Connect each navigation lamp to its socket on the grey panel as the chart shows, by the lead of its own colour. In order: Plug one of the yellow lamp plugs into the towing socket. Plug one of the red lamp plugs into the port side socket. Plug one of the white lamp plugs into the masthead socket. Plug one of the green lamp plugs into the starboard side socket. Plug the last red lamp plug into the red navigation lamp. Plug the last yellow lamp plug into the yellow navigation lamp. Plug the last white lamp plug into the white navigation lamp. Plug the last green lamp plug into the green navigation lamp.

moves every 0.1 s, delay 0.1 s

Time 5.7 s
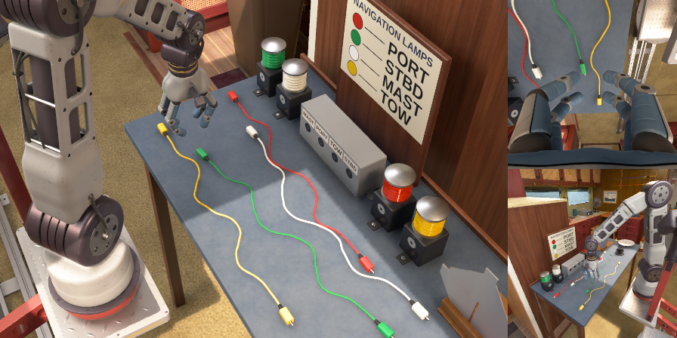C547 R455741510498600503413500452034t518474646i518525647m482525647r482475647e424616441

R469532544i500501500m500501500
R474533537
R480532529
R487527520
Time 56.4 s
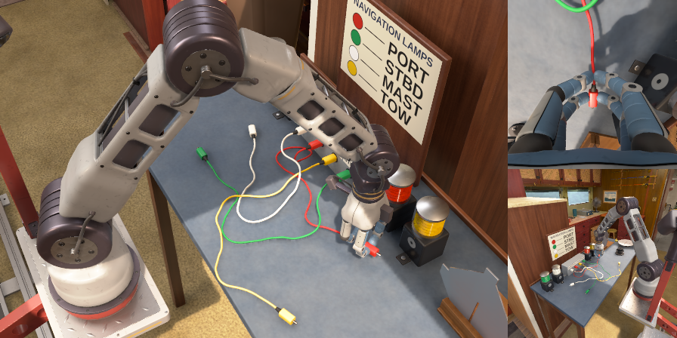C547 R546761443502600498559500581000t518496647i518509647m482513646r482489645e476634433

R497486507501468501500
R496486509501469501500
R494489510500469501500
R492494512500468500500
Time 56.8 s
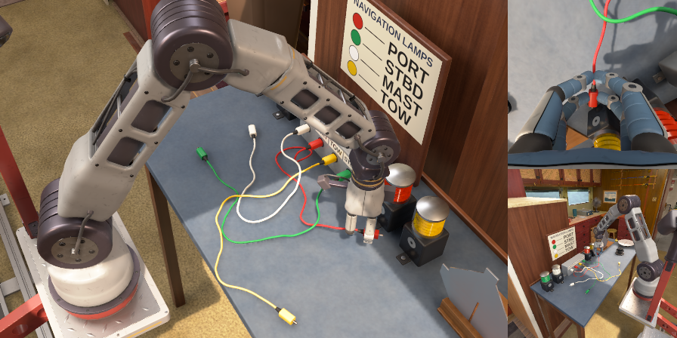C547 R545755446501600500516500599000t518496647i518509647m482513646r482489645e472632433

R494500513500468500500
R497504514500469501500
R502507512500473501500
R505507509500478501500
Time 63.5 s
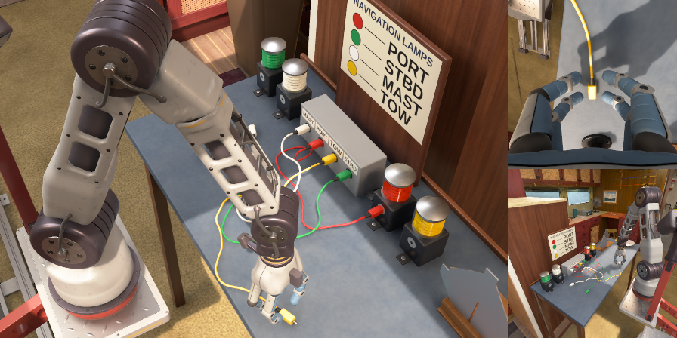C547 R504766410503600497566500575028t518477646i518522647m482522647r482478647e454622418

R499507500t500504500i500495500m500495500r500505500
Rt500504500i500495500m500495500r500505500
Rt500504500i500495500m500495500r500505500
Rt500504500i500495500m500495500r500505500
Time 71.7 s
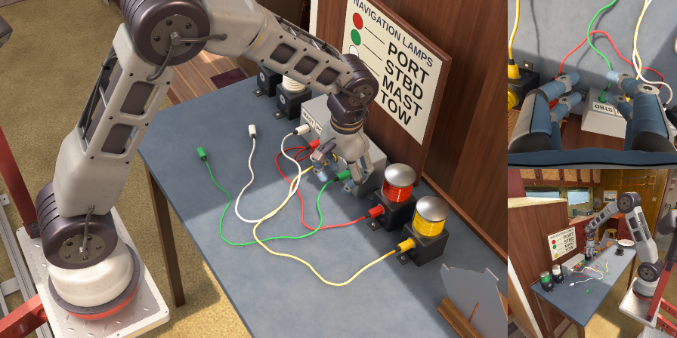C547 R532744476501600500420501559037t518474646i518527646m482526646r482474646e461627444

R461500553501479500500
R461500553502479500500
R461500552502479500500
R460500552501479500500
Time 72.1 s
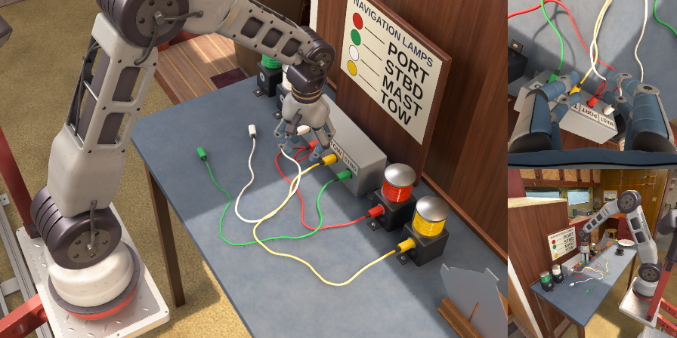C547 R515744497501600502405500532037t518474646i518527646m482526646r482474646e453625451

R460503552501479500500
R462510551502479500500
R464519548502480501500
R471527539501482501500
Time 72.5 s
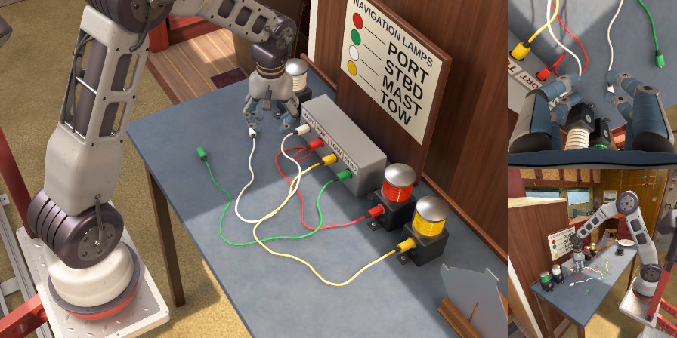C547 R500747516501600503400501505037t518474646i518527646m482526646r482474646e449626458

R479531528501485500500
R488529517501491500500
R493523509501496500500
R497513504
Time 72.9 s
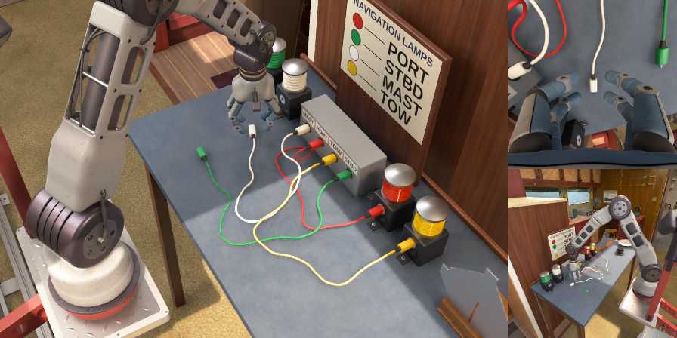C547 R491759527500600504401500487037t518474646i518527646m482526646r482474646e450631469

R499504501
hold
hold
hold
R501507500500499501500t500503500i500497500m500497500r500503500
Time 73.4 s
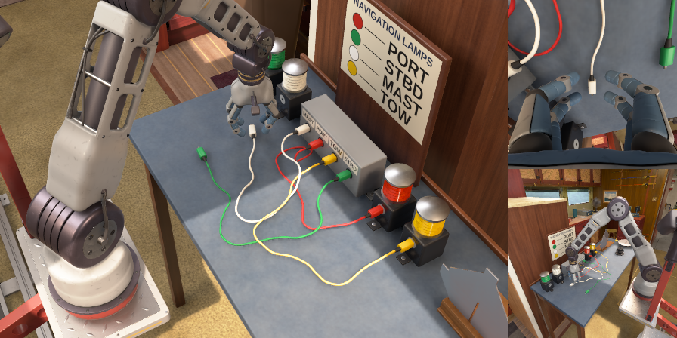C547 R491761527500600504401500487037t518474646i518527646m482526646r482474646e451632471

R502514499t500505500i500496500m500496500r500504500
R502518499i500496500m500496500r500504500
R500516500t500504500i500496500m500496500r500504500
R500513501t500504500i500496500m500496500r500504500
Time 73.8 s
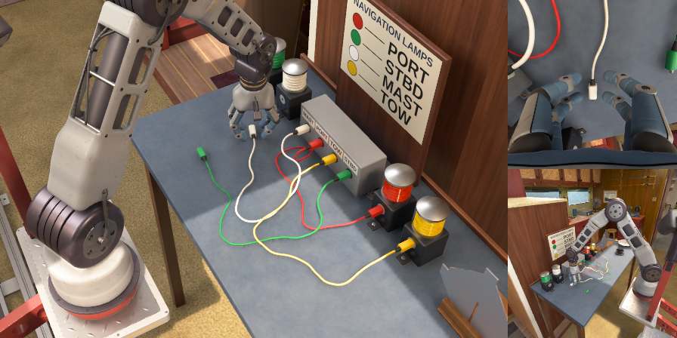C547 R491766527499600504401500486029t518478646i518523646m482523646r482477646e453634473

R500507500t500504500i500496500m500496500r500504500
R500503500t500504500i500496500m500496500r500504500
Rt500504500i500496500m500496500r500504500
Rt500504500i500496500m500496500r500504500
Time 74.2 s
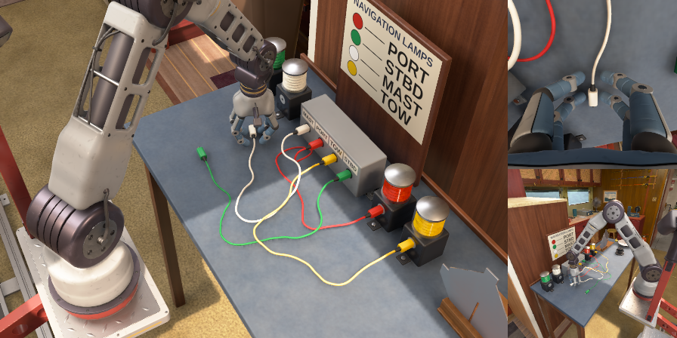C547 R491769527499600504401500486020t518483646i518519646m482518646r482482646e454636475

Rt500504500i500496500m500496500r500504500
Rt500504500i500496500m500496500r500504500
Rt500504500i500496500m500501500r500499500
Rt500504500i500496500m500501500r500499500
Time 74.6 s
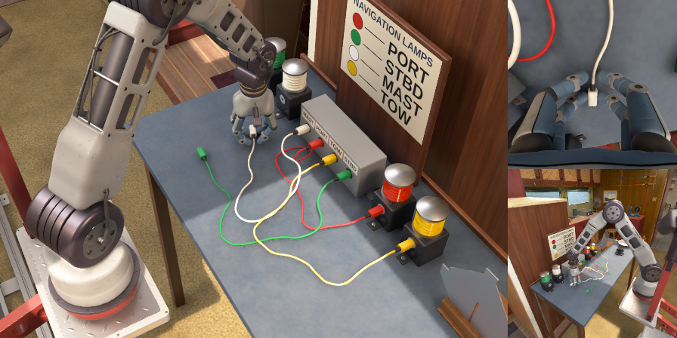C547 R491769527499600504401500486009t518489646i518514646m482515647r482485647e454636475

Rt500504500i500496500
Rt500504500i500496500
Rt500504500i500496500
Rt500505500i500495500
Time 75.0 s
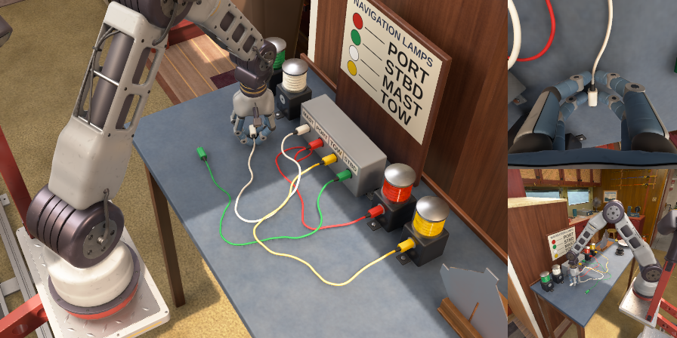C547 R491769527499600504401500486002t518492647i518510647m482516647r482484647e454636475

Rt500506500i500494500
Rt500507499i500493499
Rt500509496i500488495m500492497r500509497
Rt500521488i500471484m500474488r500526488
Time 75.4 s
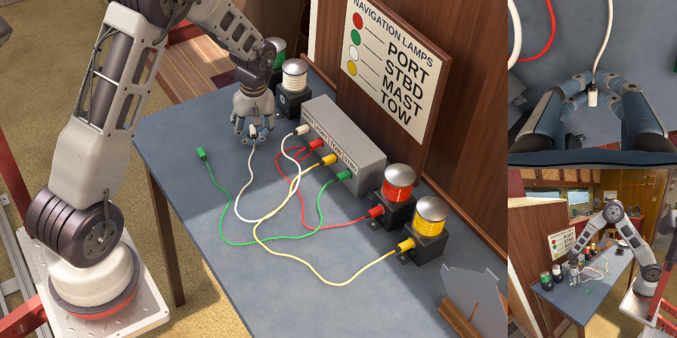C547 R491769527499600504401500486001t518494649i518510649m482516647r482484647e454636474

Rt500531479i500457469m500461476r500539476
Rt500534475i500453463m500458471r500542471
Rt500534476i500454464r500541472
hold
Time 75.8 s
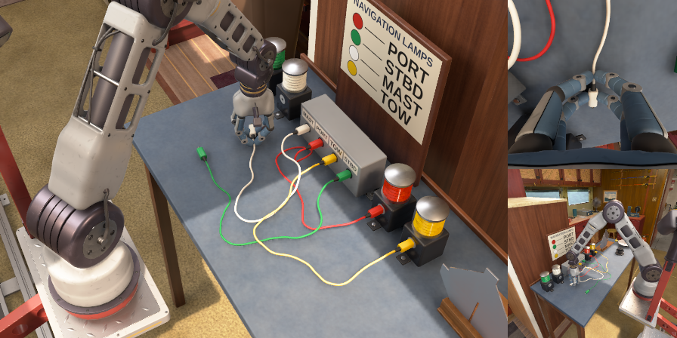C547 R491769527499600504401500486000t518495648i518510648m482513646r482488645e454636475

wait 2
R500498500500501500500
R501493501500504500500
R501488503500509500500
R501483505499517500500
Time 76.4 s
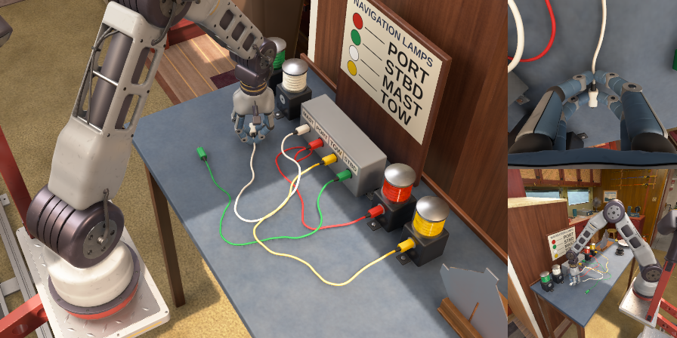C547 R492768527499600504401499490000t518495648i518510648m482513646r482488645e454636474

R501480507499523500500
R501477508499528500500
R501477510499531500500
R500479513499531500500
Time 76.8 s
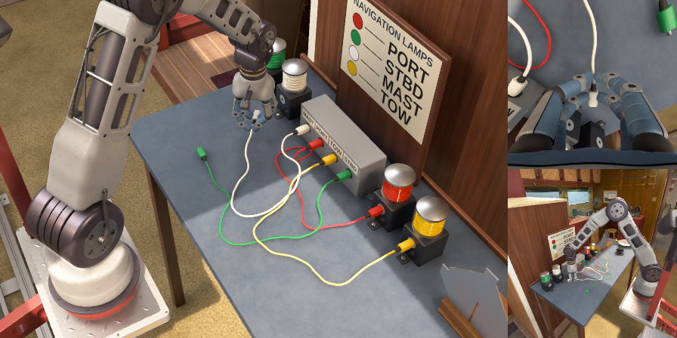C547 R492759530500600503403500525000t518495648i518510648m482513646r482488645e451633472

R499484517499531501500
R500494520499532501500
R504505520499531501500
R508511516499527501500
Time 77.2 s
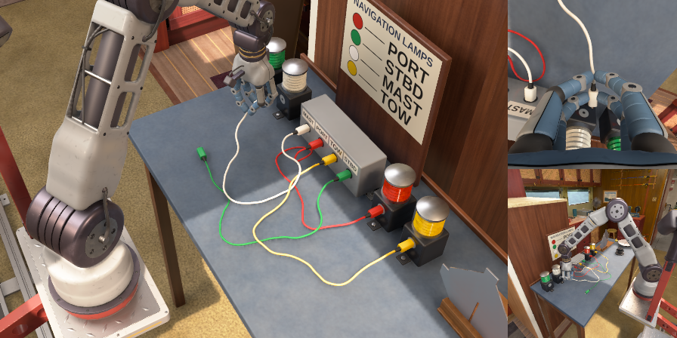C547 R492754539500600501428500570000t518495648i518510648m482513646r482488645e450635476

R510511511499523501500
R510509508500517500500
R509508506501511500500
R505505503500506500500
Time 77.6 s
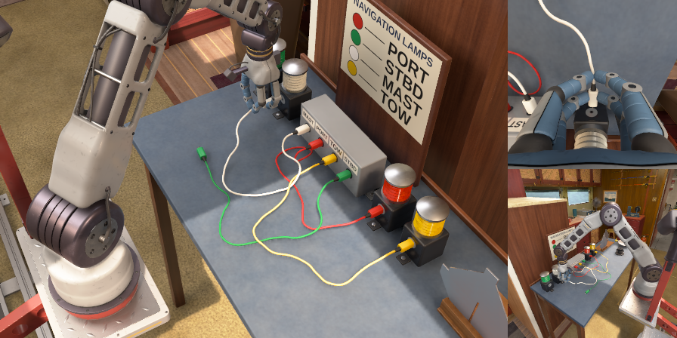C547 R496758542500600500448500585000t518495648i518510648m482513646r482488645e453639479

hold
hold
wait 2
R501500500500498500500
R503499500500495501500
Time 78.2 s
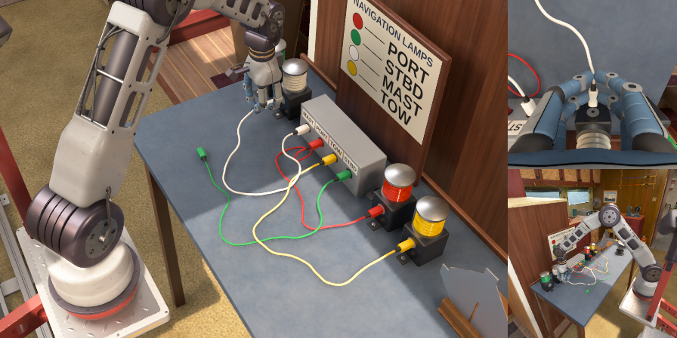C547 R496759543500600500450500587000t518495648i518510648m482513646r482488645e454640480

R505499500500495501500
R506500501
R506500503
R505500503
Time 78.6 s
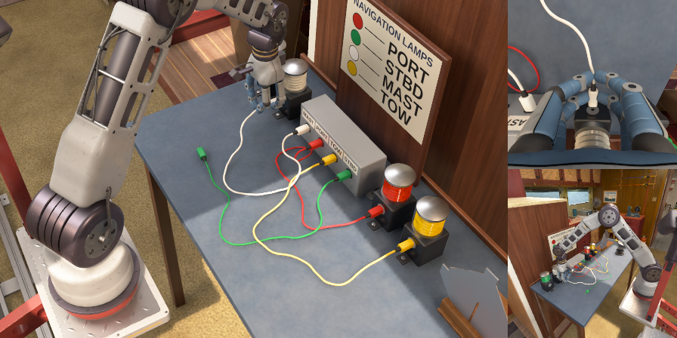C547 R498759543499600500446500584000t518495648i518510648m482513646r482488645e455641481

R505499503
R506499503
R507499504500500500500m500458472
R507499504
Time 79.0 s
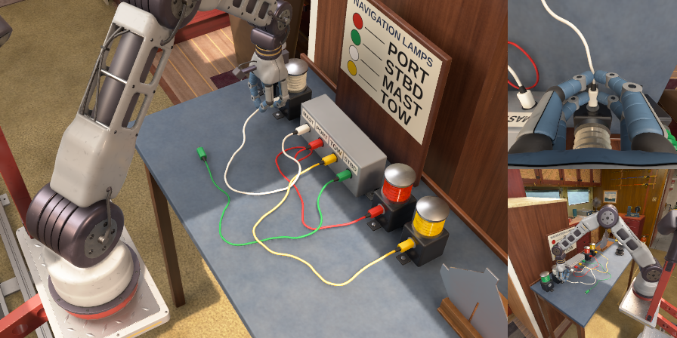C547 R500759544498600499446500584000t518495648i518510648m482513646r482489645e457642482

R508499505
R510500505
R511500506
R510499506
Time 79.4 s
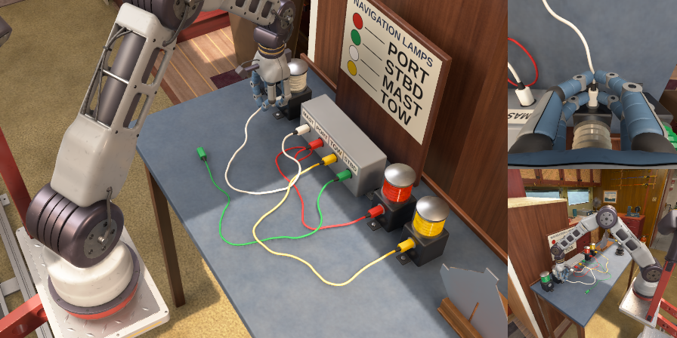C547 R501759545498600499446500584000t518495648i518510648m482513646r482489645e458643482

R512499507
R500500500500500500500
R500500500501500499500
hold
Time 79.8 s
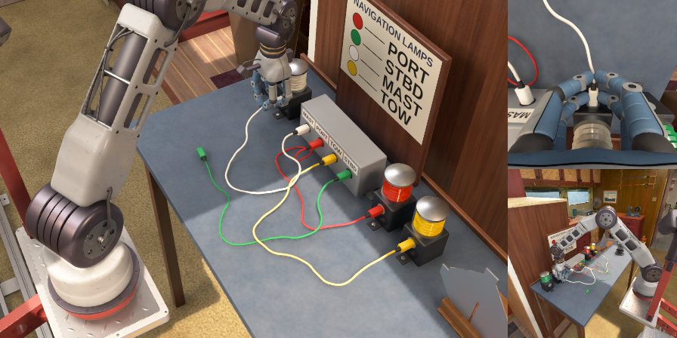C547 R501759545497600498446500584000t518495648i518510648m482513646r482489645e458643483

hold
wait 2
R500499499
R499500499501500499500
R499500499
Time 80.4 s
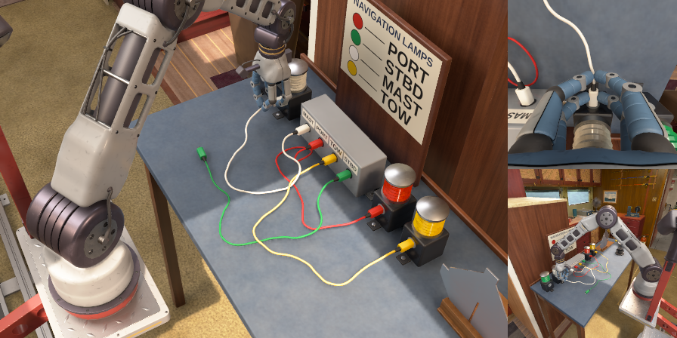C547 R501759545498600499446500584000t518495648i518510648m482514646r482489645e458643482

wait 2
Rt500529480i500458470m500462476r500536477
Rt500510491i500478486m500480489r500518490
R500499500t500488498i500506497m500503499r500494500
R499499499t500480500i500517499m500512501r500486501
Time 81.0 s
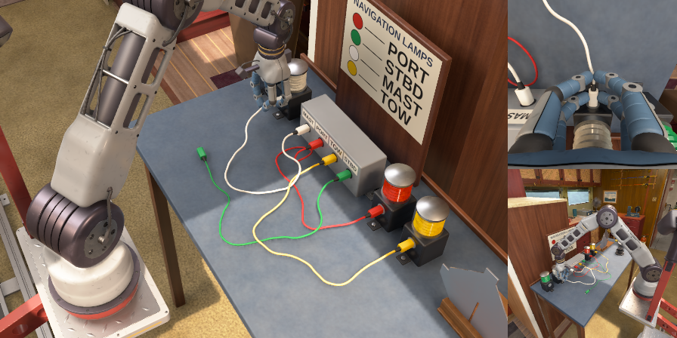C547 R501759545498600500446499584000t518493646i518509647m482514646r482488645e457642482

R492495495500498500500t501479501i500520501m500514501r500484501
R484491491500493500500t501488501i500514501r500488501
R477487487500485499500t500497500i500505500m500504500r500496500
R474487483500478499500t500501500
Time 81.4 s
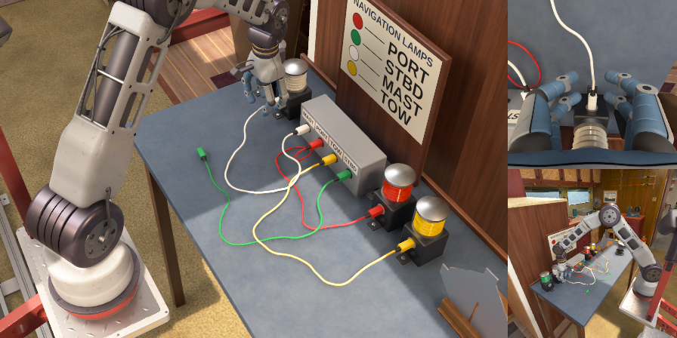C547 R497756542498600500440499580038t519473647i518527646m482527646r482473646e455640480

R471487479500473499500i500499500m500499500r500501500
R469490476500471500500
R468492473501470500500
R470496471501469500500
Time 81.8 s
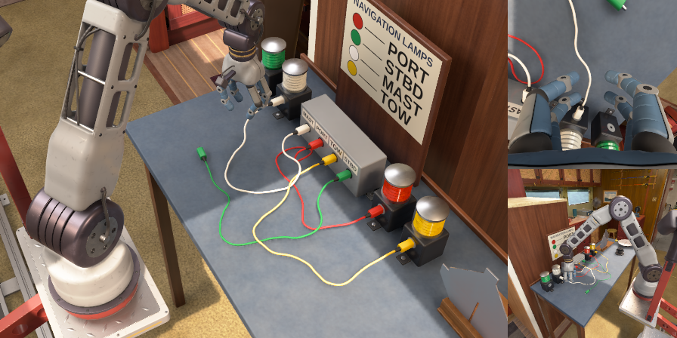C547 R484751533500600500414500550036t519474647i518526646m482526646r482473646e446631471

R471499470501469500500
R471503470501470500500
R472507470501470500500
R474512472501470500500
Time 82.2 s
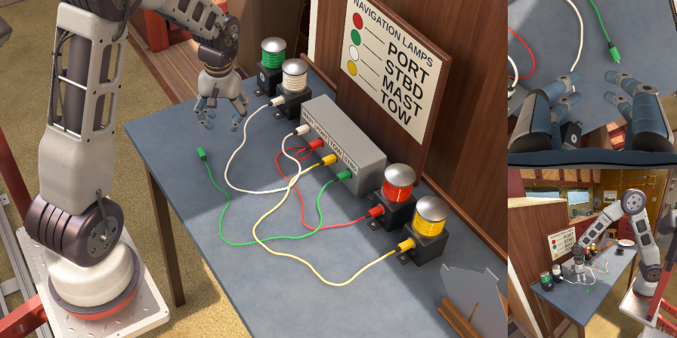C547 R471752518500600502400500502036t519474647i518526646m482526646r482474646e437623459

R478515477500473500500
R483517482500477500500
R488517488500484500500
R492515492500491501500
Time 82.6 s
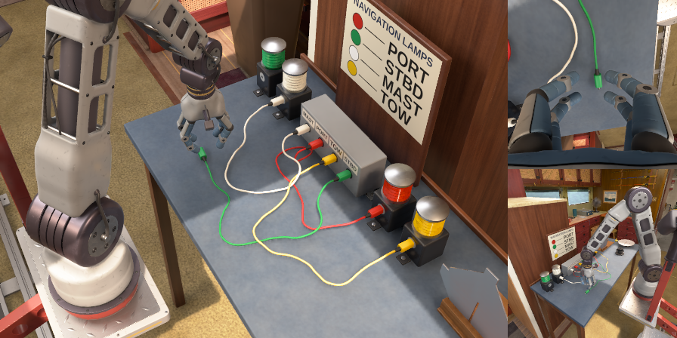C547 R463759510500600503405500469036t519474647i518526646m482526646r482474646e435622457

R496509496500496501500
hold
hold
hold
hold
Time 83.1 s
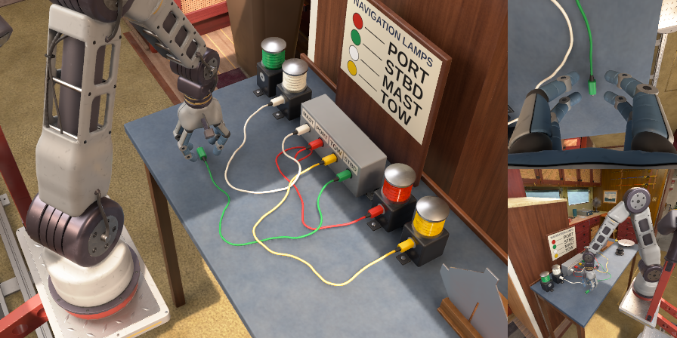C547 R462761509499600503406500465036t519474647i518526646m482526646r482474646e435622458

R500507501501498500500t500504500i500497500m500497500r500503500
R501514501501497500500t500505500i500496500m500496500r500504500
R501518500t500505500i500496500m500496500r500504500
R501516500t500505500i500496500m500496500r500504500
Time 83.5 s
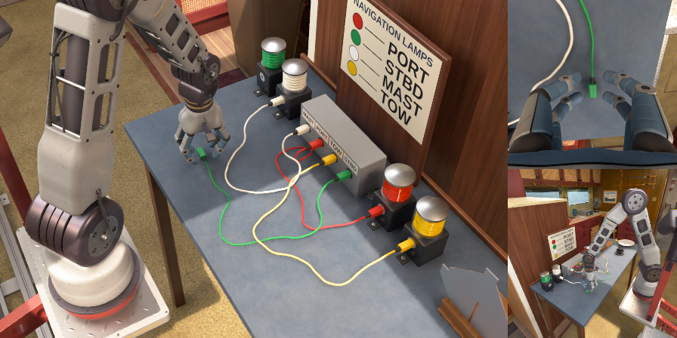C547 R463765509498600504407500463029t519478647i518523646m482523646r482476646e437624460

R500512500t500505500i500496500m500496500r500504500
R500507500t500505500i500496500m500496500r500504500
R500503500t500505500i500496500m500496500r500504500
Rt500505500i500496500m500496500r500504500
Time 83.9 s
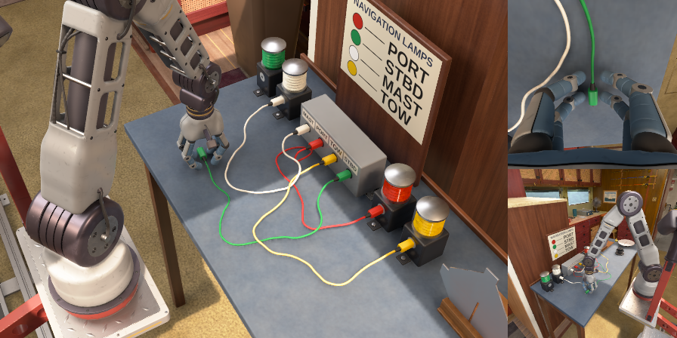C547 R463769509498600504407500463019t519484647i518519646m482519646r482481646e439626464

Rt500505500i500496500m500496500r500504500
Rt500505500i500496500m500496500r500504500
Rt500505500i500496500m500496500r500504500
Rt500505500i500496500m500495500r500505500
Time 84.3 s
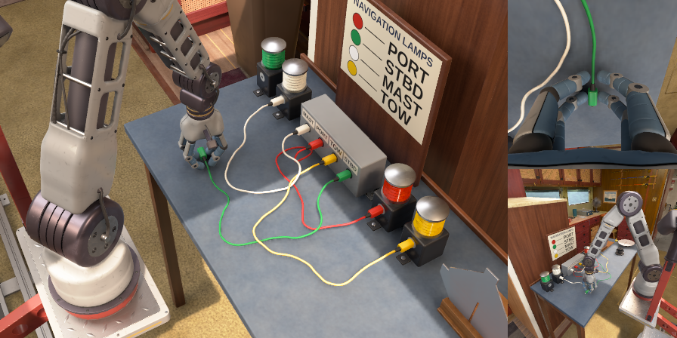C547 R463769509498600504407500463007t519490647i518514646m482515647r482485647e439626465

Rt500505500i500496500m500501500r500499500
Rt500505500i500496500m500501500r500499500
Rt500506499i500495500
Rt500506499i500494499
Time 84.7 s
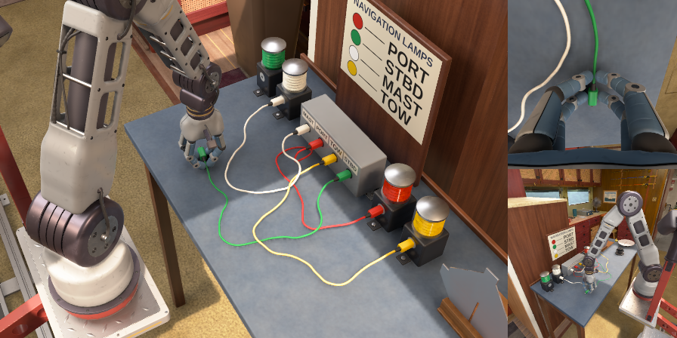C547 R463769509498600504407500463001t519494648i518512647m482516647r482485647e439626465

Rt500503499i500496499
Rt500515492i500480490m500481492r500518492
Rt500526484i500465479m500466481r500534481
Rt500534476i500455466m500457470r500543470
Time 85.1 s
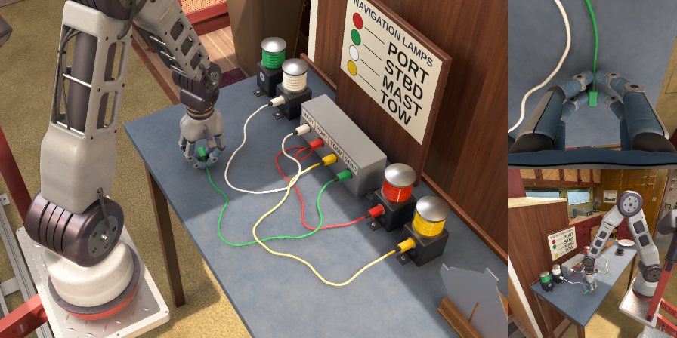C547 R463769509498600504407500463000t518496648i518512647m482513646r482487646e439626465

Rr500541471
Ri500455467
R500499501r500540472
R501491503500502499500
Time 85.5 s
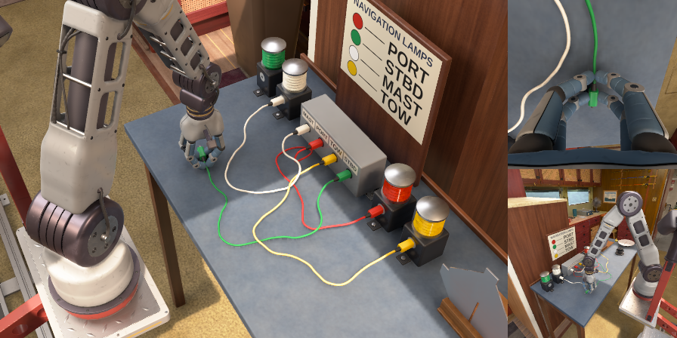C547 R463769509498600504407500463000t518496647i518511647m482513646r482489645e439626465

R503481507500506499500
R504474512500514500500
R506472518500522500500
R508473525499527500500
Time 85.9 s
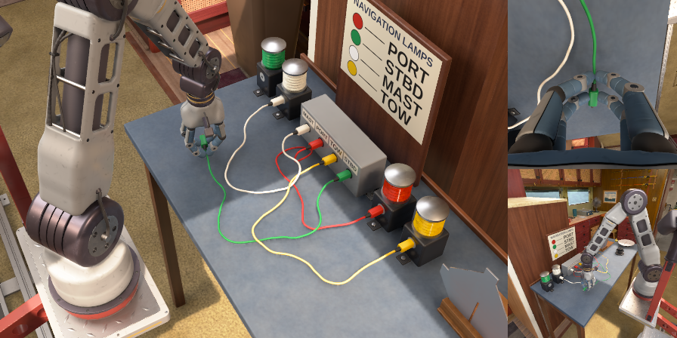C547 R464760514500600504402501482000t518496647i518511647m482513646r482489645e436623460

R510476531499530500500
R511483536499531501500
R512488538500531501500
R512494540500531500500
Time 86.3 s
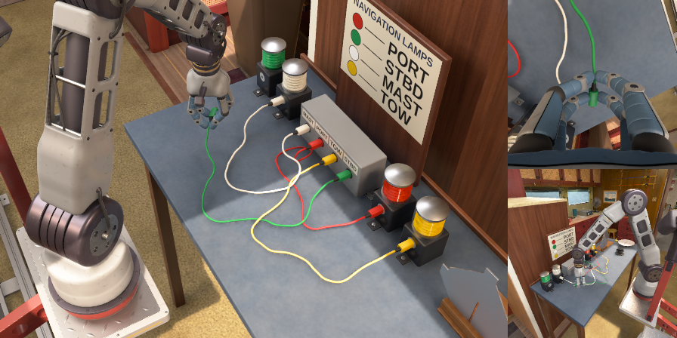C547 R468752527500600502402500520000t518496647i518511647m482513646r482489645e436624463

R512497540499531500500
R512500541499531501500
R513501540500531501500
R515503539500531500500t500532477
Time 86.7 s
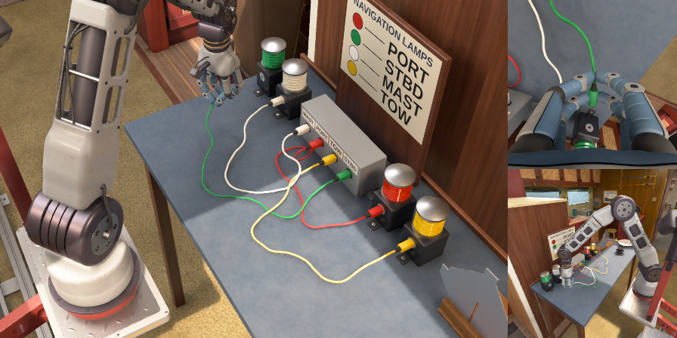C547 R473751544501600501421500561000t518496647i518511647m482513646r482489645e440630474

R516507538500529500500
R517511535500521500500
R518513530501513500500
R517513522
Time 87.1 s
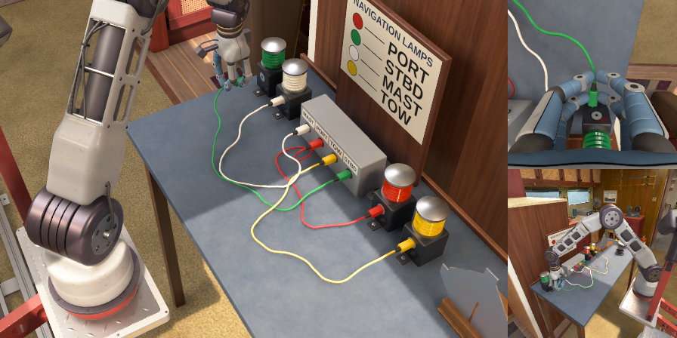C547 R479754559500600500448501585000t518496647i518511647m482513646r482489645e445640486

R514512514
R508508507500500500500
hold
hold
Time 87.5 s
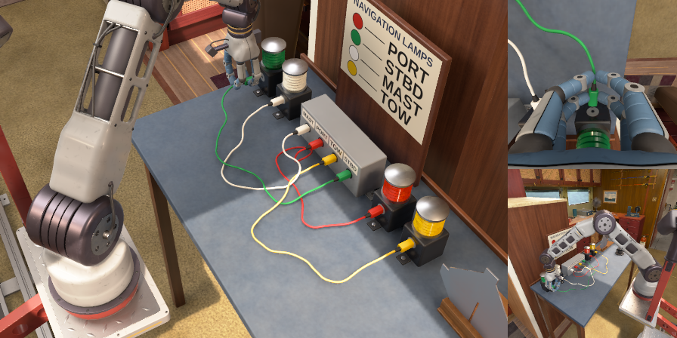C547 R484759565500600500450500587000t518496647i518511647m482513646r482489645e449647492

hold
hold
R501500500500498500500
R504500500500494500500
R506501500500492501500
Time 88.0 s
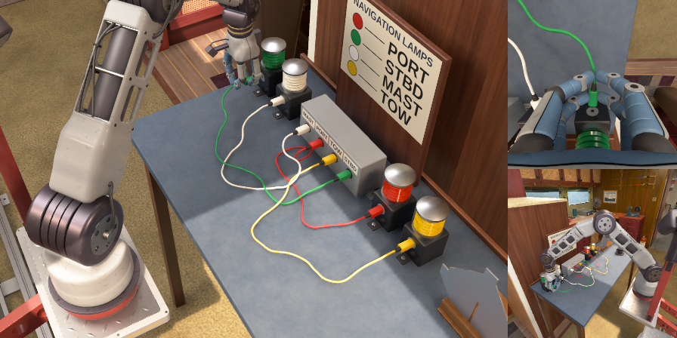C547 R484759565500600500448500586000t518496647i518511647m482513646r482489645e449647492

R506501501500494501500
R505500502
R505499502
R505500503
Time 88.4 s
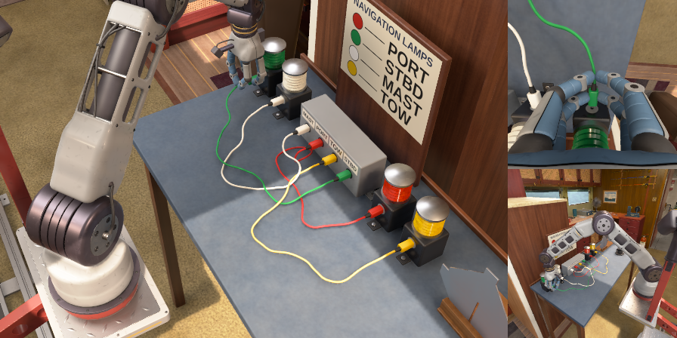C547 R487759565499600500442500582000t518496647i518512647m482513646r482489645e451648493

R505500503
R506500503
R507499503
R508499504
